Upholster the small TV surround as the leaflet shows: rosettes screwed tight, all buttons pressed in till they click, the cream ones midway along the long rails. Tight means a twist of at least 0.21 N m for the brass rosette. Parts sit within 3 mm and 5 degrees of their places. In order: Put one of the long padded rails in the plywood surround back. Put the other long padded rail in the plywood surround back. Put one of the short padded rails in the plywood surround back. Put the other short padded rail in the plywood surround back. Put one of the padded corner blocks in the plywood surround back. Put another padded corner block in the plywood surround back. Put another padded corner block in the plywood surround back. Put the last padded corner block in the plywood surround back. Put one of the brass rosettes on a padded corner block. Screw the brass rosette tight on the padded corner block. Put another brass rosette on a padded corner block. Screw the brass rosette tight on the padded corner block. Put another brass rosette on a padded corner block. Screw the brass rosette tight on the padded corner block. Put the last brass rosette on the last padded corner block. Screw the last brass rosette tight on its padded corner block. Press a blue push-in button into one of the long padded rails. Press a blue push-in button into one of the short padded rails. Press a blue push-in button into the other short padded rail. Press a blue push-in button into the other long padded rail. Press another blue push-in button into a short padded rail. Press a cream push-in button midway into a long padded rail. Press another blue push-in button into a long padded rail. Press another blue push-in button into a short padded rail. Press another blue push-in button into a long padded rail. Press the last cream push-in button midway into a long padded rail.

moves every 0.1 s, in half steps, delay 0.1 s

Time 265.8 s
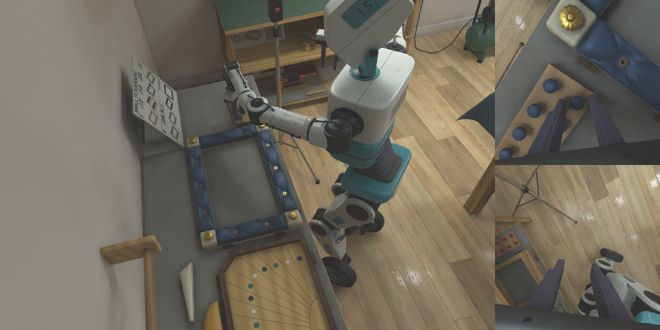C550 R567771617500600500592500461044e636723639 L459802578500600500446500416038e487733508

hold
L498498500500500500462
L500500500500500500500
hold
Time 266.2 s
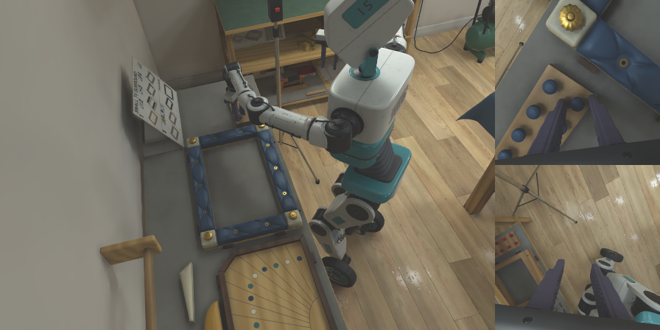C550 R567771617500600500592500461044e636723639 L459802577500600500446500416038e487732508

hold
hold
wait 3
L500468500
L498434498500498500500
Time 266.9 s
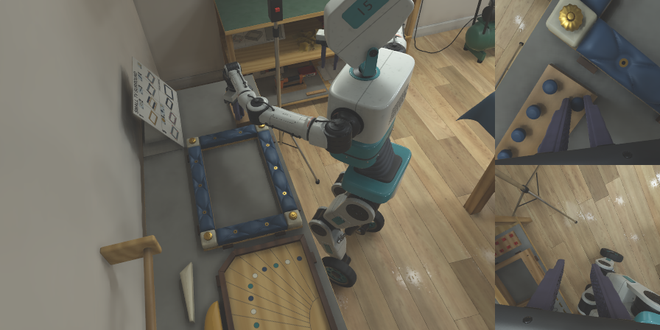C550 R567771617500600500592500461044e636723639 L460802577500600500446500416022e486731507

L495418482500490500500
L492424462500480500500
L485448437500468500500
L480474413500456498500e458488412
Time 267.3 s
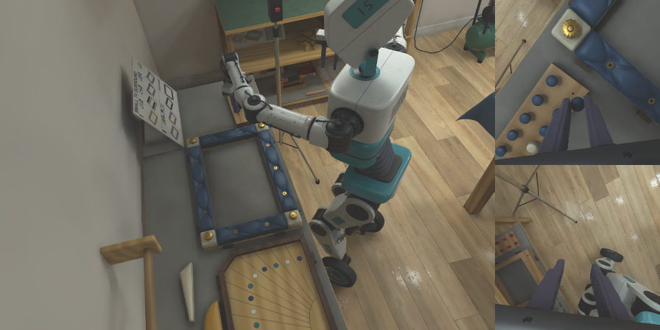C550 R567771617500600500592500461044e636723639 L458787574499600501453500412022e483725502

L474488395500446498500
L471492383498438498500
L471494379498436498500
L471496377498436498500
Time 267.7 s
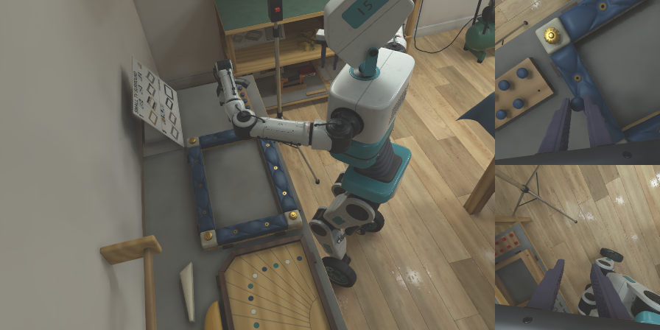C550 R567771617500600500592500461044e636723639 L452782548499600501497501400022e473724473

L471498377498434498500e496496394
L469500377498434498500
L469502379500436498500
L471504379500436498500
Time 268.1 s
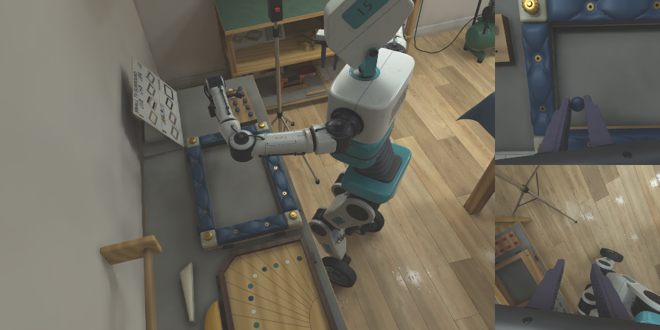C550 R567771617500600500592500461044e636723639 L445781521499600500545501411022e474725449

L471506379498436498500
L469508379498438500500
L469510379498438500500
L471510379498436500500e533498427
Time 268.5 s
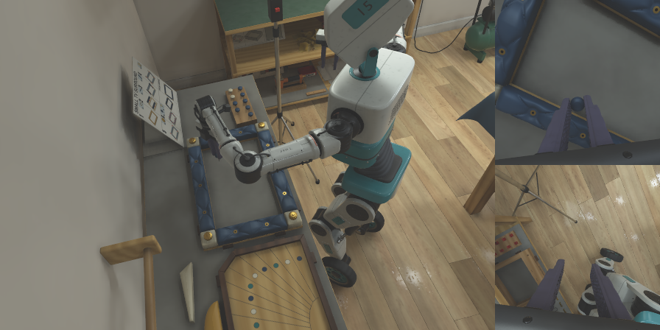C550 R567771617500600500592500461044e636723639 L439783494500600500582501442022e480726430

L471510379498436500500e537494433
L471510381500438500500
L471514383500438500500
L471512389498440500500
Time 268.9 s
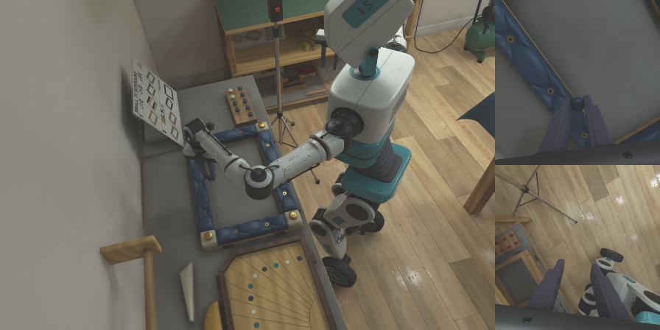C550 R567771617500600500592500461044e636723639 L432785468500600500599500488022e489726416

L476510409498452500500
L485508433500466500500
L491504464500482502500
L496500488498494502500
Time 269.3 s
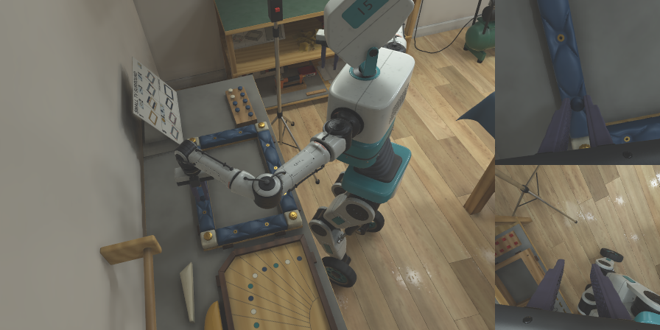C550 R567771617500600500592500461044e636723639 L428787451501600501598499519022e492726412

L500500500498500500500
hold
L500504500
L498518492
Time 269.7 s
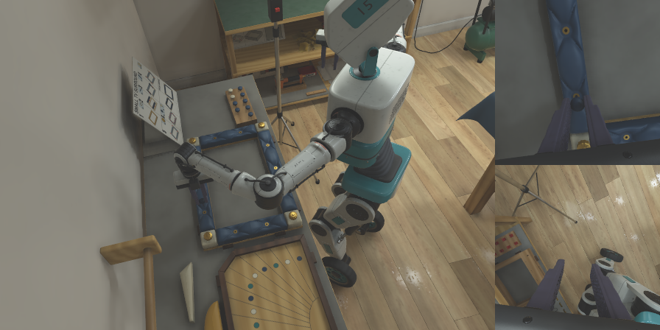C550 R567771617500600500592500461044e636723639 L427788449500600500598500521022e492726412

L496532488
L496532490
L500528496
L500530500
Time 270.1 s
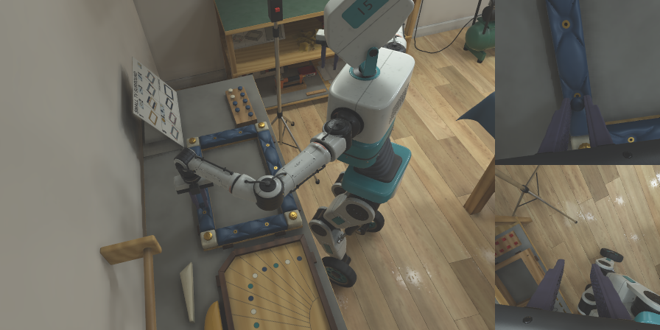C550 R567771617500600500592500461044e636723639 L427794447500600500598500521022e493727411

L500532502
L500534500
L500532500
L500528500
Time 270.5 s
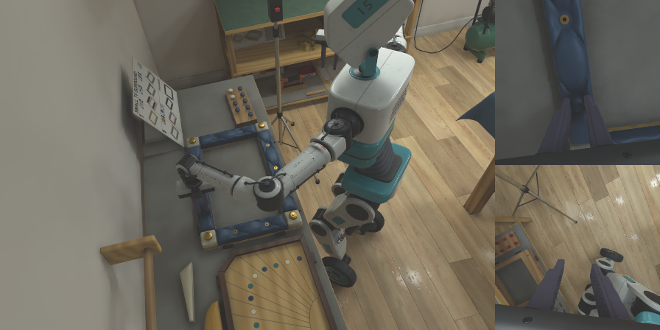C550 R567771617500600500592500461044e636723639 L427801447500600500598500521022e493729411

L500522500
L500518502
hold
hold
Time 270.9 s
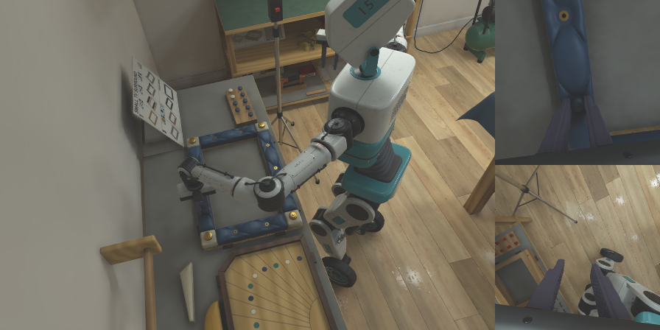C550 R567771617499600500592500461044e636723639 L427803447500600500598501522022e493729411

L500506502
L500498502
L500496502
hold
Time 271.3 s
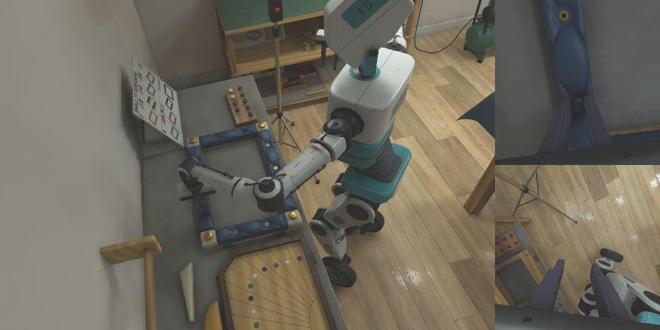C550 R567771617500600500592500461044e636723639 L427803447500600500598500522022e493729411

hold
L500496502502500498516
hold
L500496502500500500500
hold
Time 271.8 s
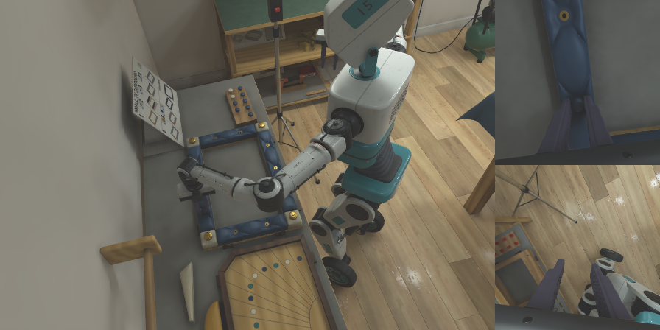C550 R567771617500600500592500461044e636723639 L427802447500600500598500522022e493729411

hold
hold
hold
hold
L500468500
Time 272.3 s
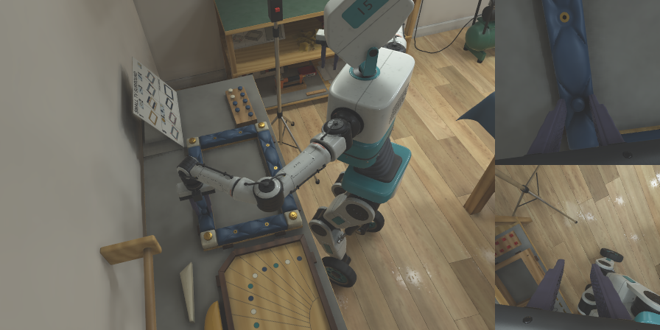C550 R567771617500600500592500461044e636723639 L427802447500600500598500522038e493729411

L504438508500498500500
L516440547500486500500
L528462587500472500500e481492519
L536480610500464500500e473492529
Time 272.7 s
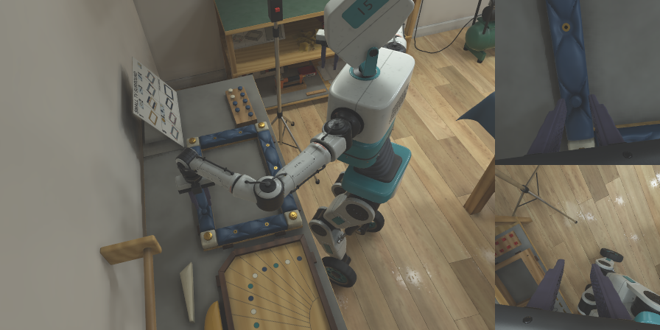C550 R567771617500600500592500461044e636723639 L429791454500600500596500529038e491727413

L539488618500460498500
L541490620500458498500
L541490620500458500500
L541490620500460500500
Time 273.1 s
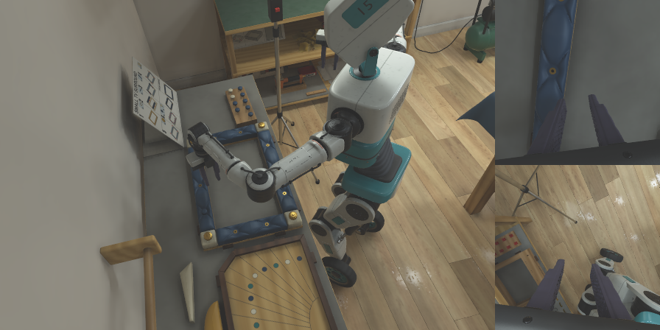C550 R567771617500600500592500461044e636723639 L438788480500600500583500556038e484727423

L541492620502460498500e463496569
L539496620502460498500e465494579
L539496620502458500500e469496583
L539498620502458500500
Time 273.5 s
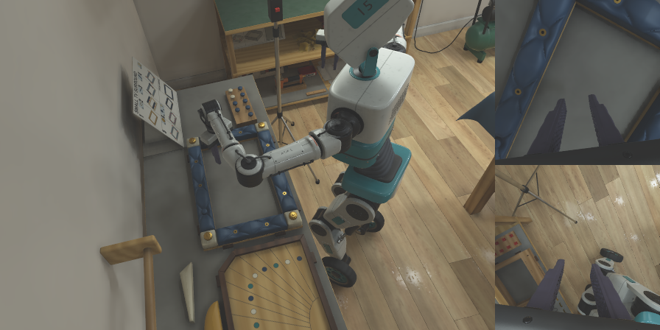C550 R567771617500600500592500461044e636723639 L447787507500600500562500579038e476726441

L539502620500460500500
L541504620500460500500
L541506620502460500500
L541508618502460500500e500498604
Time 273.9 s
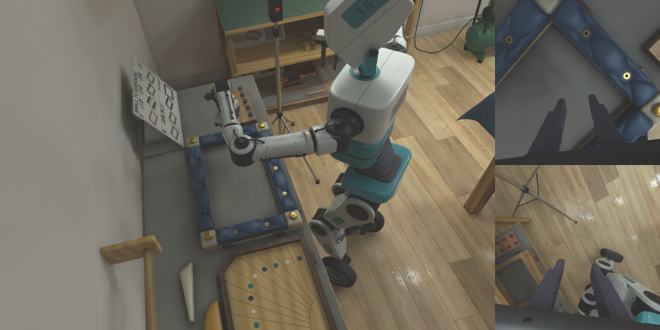C550 R567771617500600500592500461044e636723639 L456787533500600499535501594038e473727464

L539510618502460500500
L539508620502460500500
L539510620502460502500
L539514618502460502500
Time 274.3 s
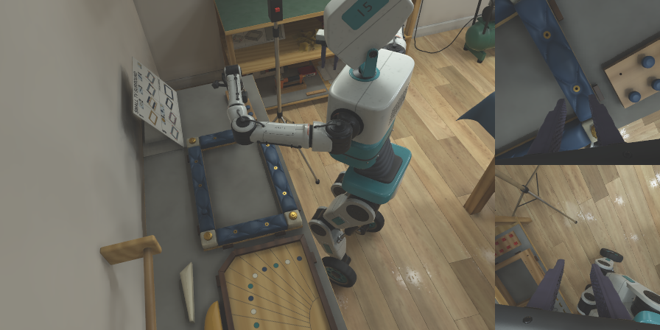C550 R567771617500600500592500461044e636724639 L465789560501600499504501600038e477727489

L536518610502462500500
L527530579502474500500e541506576
L514540545502484502500
L503528518
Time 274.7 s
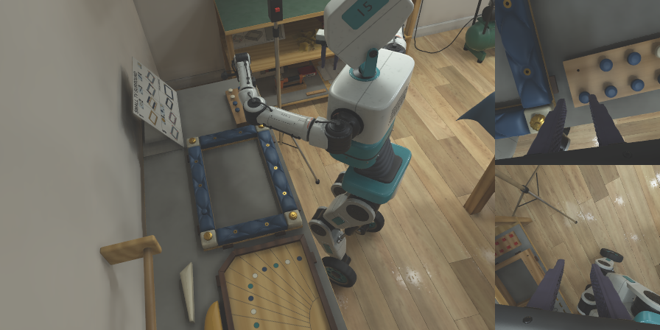C550 R567771617500600500592500461044e636723639 L472794580501600499480501598038e486729507

hold
L498502500
hold
hold
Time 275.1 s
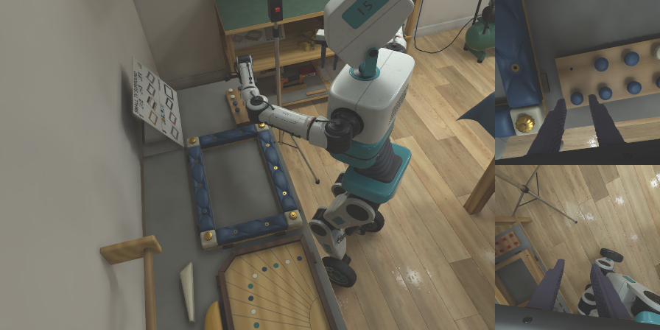C550 R567771617500600500592500461044e636723639 L472797581500600500479500598038e486730507

hold
L498512500
L496524500
L496526500
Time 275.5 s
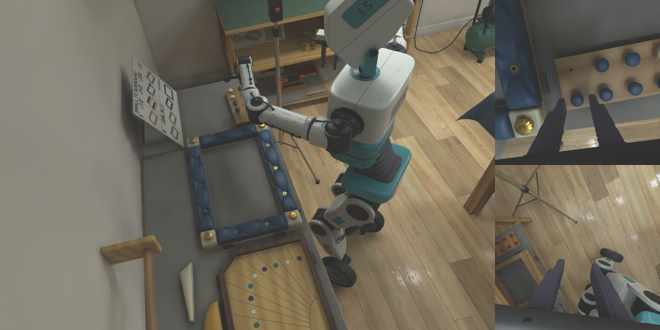C550 R567771617500600500592500461044e636723639 L472800581500600500479500598038e486731507

L498520500
hold
hold
L500500500500500500462
